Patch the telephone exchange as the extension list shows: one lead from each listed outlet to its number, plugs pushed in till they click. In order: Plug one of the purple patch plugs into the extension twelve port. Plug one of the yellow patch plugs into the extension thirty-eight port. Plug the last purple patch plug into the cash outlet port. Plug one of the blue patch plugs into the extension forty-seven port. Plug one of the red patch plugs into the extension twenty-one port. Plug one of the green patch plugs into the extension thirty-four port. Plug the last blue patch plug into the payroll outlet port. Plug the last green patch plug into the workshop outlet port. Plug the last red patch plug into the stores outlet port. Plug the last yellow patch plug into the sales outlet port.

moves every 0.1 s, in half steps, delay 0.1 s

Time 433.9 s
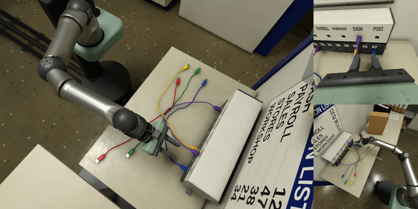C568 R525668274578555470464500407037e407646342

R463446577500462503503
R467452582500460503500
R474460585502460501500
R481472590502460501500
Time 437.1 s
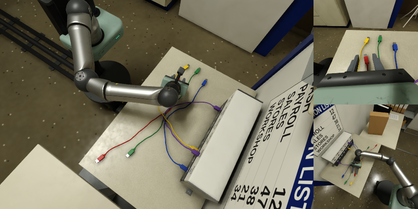C568 R534685361530561573593500462040e432666344

R504526508498498499500
R504538511498498499497
R503540510500498500500
R502536507
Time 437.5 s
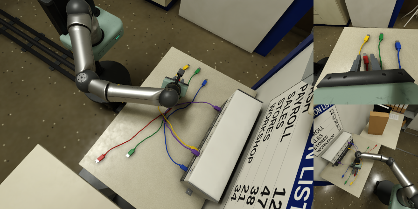C568 R535692363529562573593500463028e432669344

R502526504
R500514503
R500506500
hold
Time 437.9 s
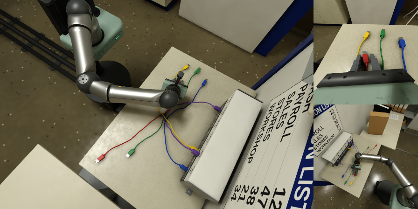C568 R536696364529561574593500464028e432672344

hold
R500502500500500500472
hold
hold
R501504498
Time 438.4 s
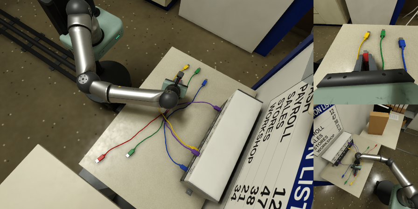C568 R535696364529561574593500464015e432672345

hold
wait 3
R501496498499504502500
R501486498499508502500e490498497
R502468497498514499500e482492494
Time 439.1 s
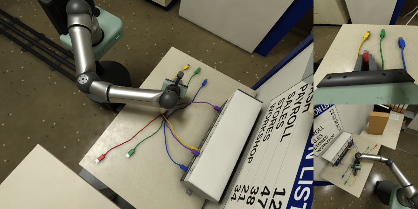C568 R536696364529561573593500463015e432672344

R505456494500520500500e478486493
R508450489500528500500e472478491
R513452482501532498500
R513456475501534498500
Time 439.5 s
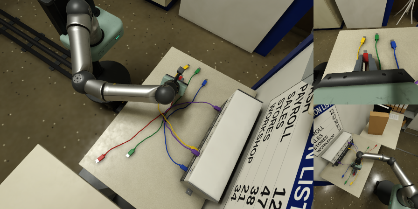C568 R537687362540562568586500449015e427669343

R515464469500536500500
R517470463498538499500
R517476460498538499500
R518482459500536500500
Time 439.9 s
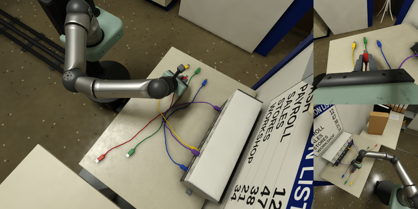C568 R540679356557562554569500428015e421663342

R518486456500536500500
R519490454500538500500
R517490453498538499500
R518494451498538499500
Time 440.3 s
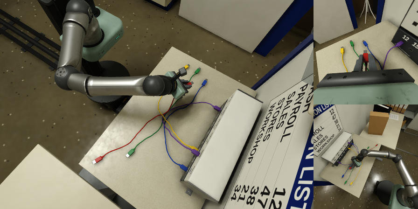C568 R544675346570562536546500411015e416658341

R517494450500538500500
R516494452500536500500
R516494452498536499500
R516496452498538499500
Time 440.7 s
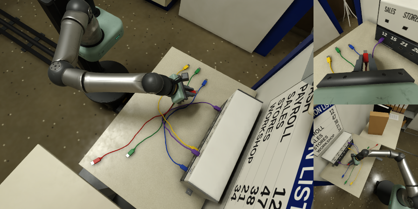C568 R548674335577562515519499402015e414650342

R516498452500538500500e507458508
R513502452500536500500e513456509
R513508452500536500500e516452512
R514514458499538502500e525454513
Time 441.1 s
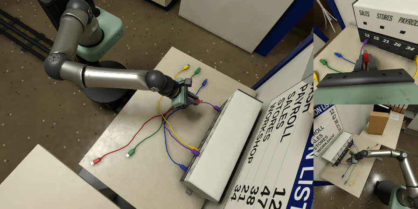C568 R551674324578562492491499400015e416640343

R515522459499536502500e532464514
R517526460500534500500
R519528464500530500500
R521528468498526499500
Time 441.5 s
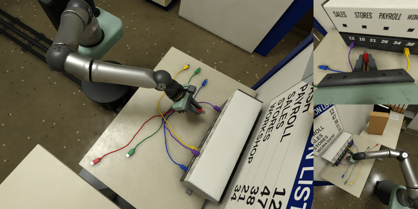C568 R554678315573562472465499406015e423632346

R522526474498522499500
R520524480500518500500
R518520486500512500500
R513514489500506500500
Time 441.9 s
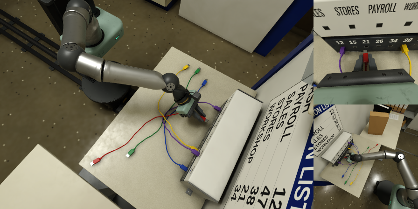C568 R559684309568562459449499414015e431634347

R506508495500504500500
R503504500
hold
hold
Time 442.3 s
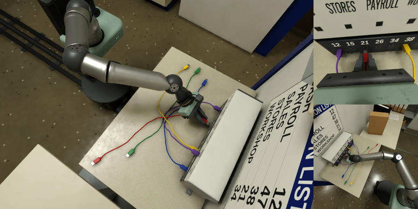C568 R561686307566561457446499416015e434635348

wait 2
R502500497500502500500
R504500495502504501500
R506500495
R506500495500502500500
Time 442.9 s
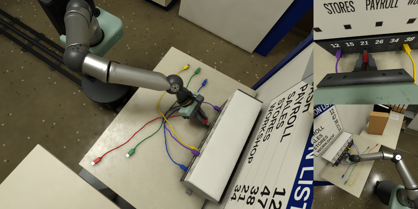C568 R561686307565562457445499416015e435635348

R508500496
R509500494
R509500494
R509500494
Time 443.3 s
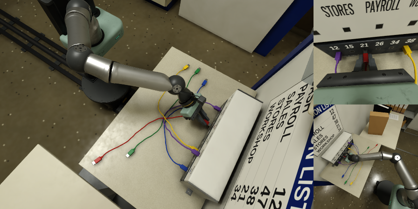C568 R563686306565562456444499417015e437636348

R509500494
R510500493
R512500491
R510500493
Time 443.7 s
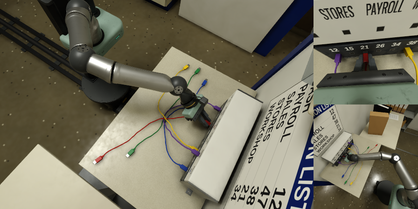C568 R565686305565562456445499417015e439636349

R513500489
R515500489
R514500488
R512500491
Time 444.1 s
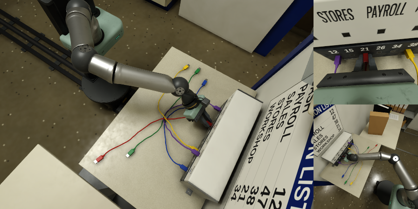C568 R566686304565563457445499417015e441637349

R509500492
R506500495
R502500497
R498500499
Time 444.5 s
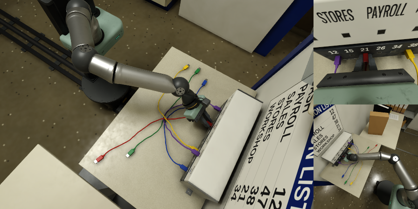C568 R566686304564563457445499417015e441637349

hold
R498500499
hold
hold
R498500499500500500511
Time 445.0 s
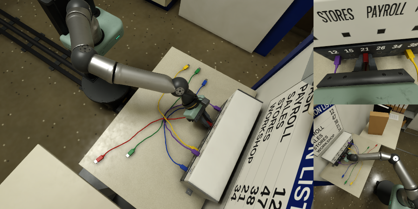C568 R566686304565562456445499417015e440637349

hold
hold
hold
R499496502
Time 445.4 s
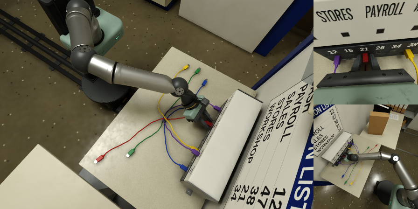C568 R566686304565562456445499417026e440637349

R495492504e492500497
R488480506500502500500
R481468506500506500500
R474454505500510500504
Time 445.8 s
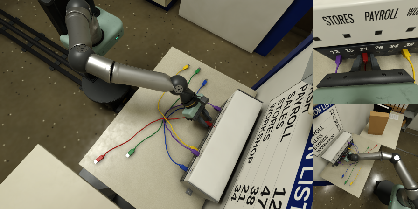C568 R564683305565562455444499417026e438636348

R467442498500516500500
R463434493500522500508
R461432489500528500500e487454515
R459434482498534499512
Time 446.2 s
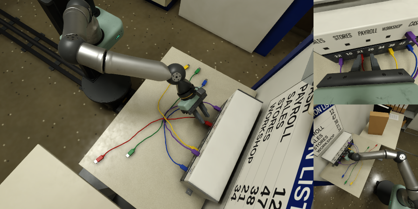C568 R556670304558562447433499426026e434626350

R455438477498536499500
R453444476500536500503
R446456472500538500500
R440470473500538500500
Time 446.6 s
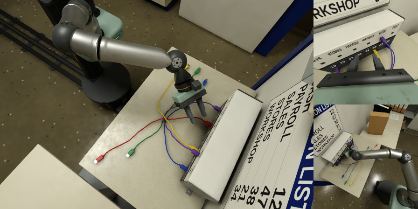C568 R546657299542561433415500447041e432616355

R433480470500536500500
R428490467499536502500e488488503
R425500467499538502500
R423508466498538499500
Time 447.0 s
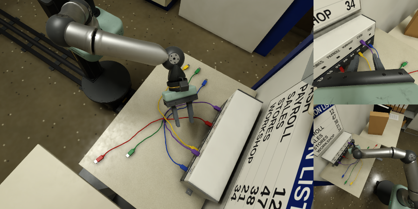C568 R530653293521561423404499473041e430611357

R420506466498536499500
R420508466499536502500
R422512468499536502500
R425516470500536500500
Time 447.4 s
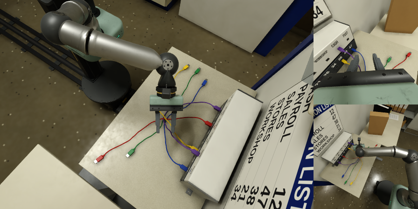C568 R513655285499560420400500501041e427609357

R429524472500538500500
R438534477499538502500e508522489
R445546480499536502500e512532484
R450554483500536500500
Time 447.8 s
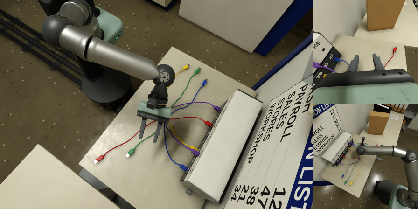C568 R498661280477559423404500529041e427611356

R455562487500538500500
R461566489499536502500
R464564491499532502500
R469554492500528500500
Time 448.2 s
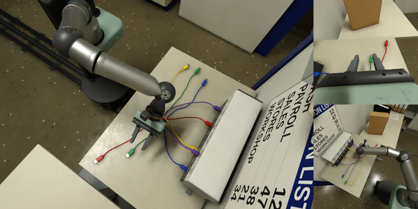C568 R488675277456559432416500554041e432620353

R475544494500522500500
R482532497499516502500
R490520497500510500500
R494510498500506500500
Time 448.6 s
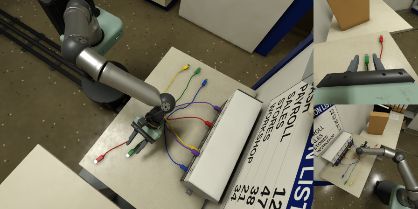C568 R483684276446558439425500566041e436627350

R496504499
R500502500
hold
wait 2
R497506498500502500497
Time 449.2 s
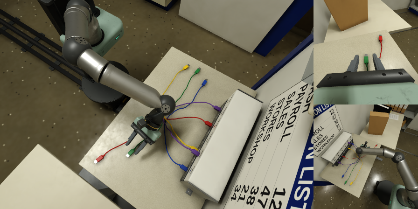C568 R482685276445558440426500567041e436628350

R495514496500502500488
R493526492
R492534491500500500496
R492538491
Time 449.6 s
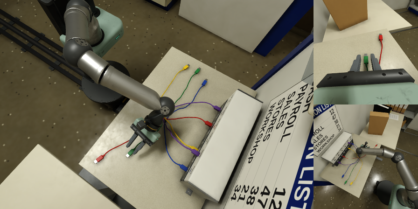C568 R481688275445558441427500568029e436630350

R494536495
R497526498e496520492
R498514499
R500508500
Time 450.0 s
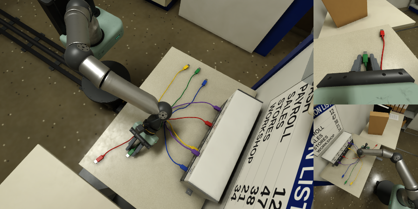C568 R480695273444558441427500568025e436634348

hold
R501502498501500498500
R500502500501500498475
hold
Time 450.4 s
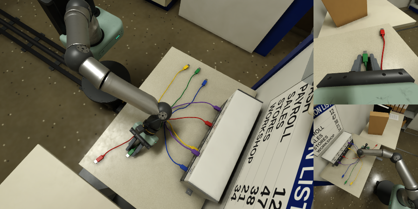C568 R480696273445559441427500568025e436635348

hold
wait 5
R501494498500498500500
R501484498500496500500
R502466501500492500500
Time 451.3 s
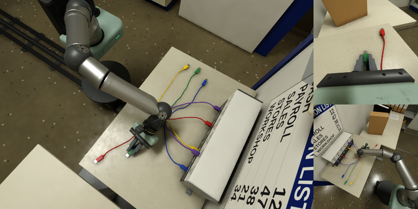C568 R480696273445559441427500568015e435635348

R503452502500486500500
R505438504500480500500
R507430508500474500500
R509428514500470500500
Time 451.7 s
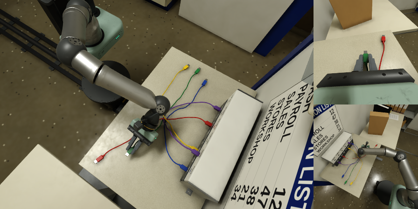C568 R481686274451559435420500560015e431626349

R510428517500466500500
R514428518500464500500e445446521
R516430519500464500500
R525440521500464500500
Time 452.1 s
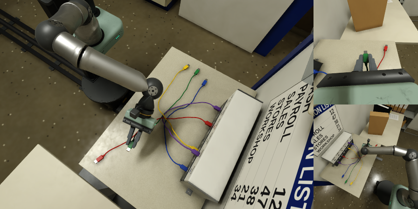C568 R483669277469558425407500538015e420613354

R533446522500464500500
R545460523500464500500
R557470524501464498500
R567480524501462498500
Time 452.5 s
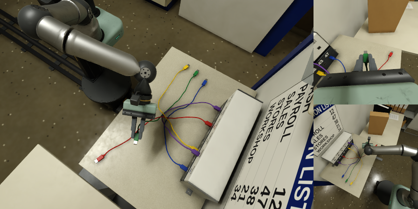C568 R491658282491558419401500511015e412605359

R573486526500462500500e500504497
R577492527500464500500e506512492
R578496525500464500500e509514492
R573506522500462500500
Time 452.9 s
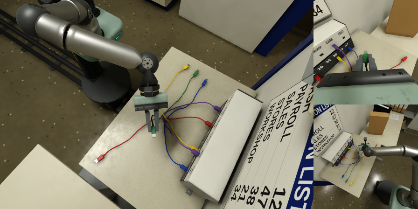C568 R506654288514559420402500483015e412605359

R569516518500462500500
R565528513500464500500
R562538511500464500500
R557550507501462498500
